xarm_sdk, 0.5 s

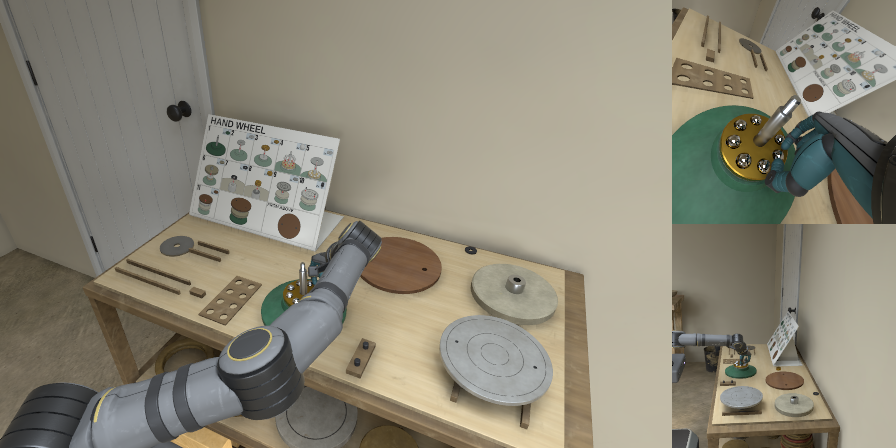R 559 -108 69, -13 12 -98, 71 71 -1, 10, tips 15 23 90, 15 52 92, 5 38 52. Base. Camera -71 -422 701, 77 33 -55, 41 -91 2
arm.set_servo_cartesian([559.3, -108.2, 69.1, -179.6, -10.1, 134.9])
arm.set_gripper_position(101)
arm.move_thumb(14.6, 22.8, 90.2)
arm.move_index(15.2, 52.2, 91.9)
arm.move_middle(5.4, 37.9, 52.4)
base.move(0.0, 0.0, 0.0)

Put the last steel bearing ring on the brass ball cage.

arm.set_servo_cartesian([559.3, -108.3, 72.5, -179.6, -10.1, 134.9])
arm.set_gripper_position(164)
arm.move_thumb(14.4, 20.0, 90.2)
arm.move_index(14.2, 58.7, 91.9)
arm.move_middle(5.4, 36.8, 60.9)
base.move(-0.2, -0.2, 0.0)
